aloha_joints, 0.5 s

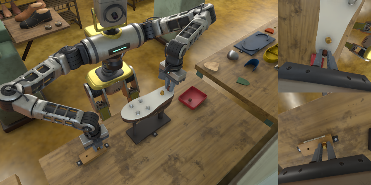R joints 105 65 -120 118 88 -73 51, 377 -284 34, 0 0 -100, 0 100 0, 16. L joints 123 31 -105 106 -62 86 -14, 388 94 221, 0 0 -100, -99 -10 0, 16. Torso joints 407. Base. Camera 820 -358 862, -56 37 -74, 55 83 1
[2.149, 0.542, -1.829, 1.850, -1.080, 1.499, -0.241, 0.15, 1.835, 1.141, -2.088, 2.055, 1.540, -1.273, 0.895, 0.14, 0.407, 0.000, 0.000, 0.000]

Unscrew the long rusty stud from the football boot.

[2.298, 0.486, -2.012, 1.844, -0.969, 1.380, 0.892, 0.00, 1.834, 1.141, -2.088, 2.054, 1.541, -1.272, 0.894, 0.00, 0.407, 0.000, 0.000, 0.000]
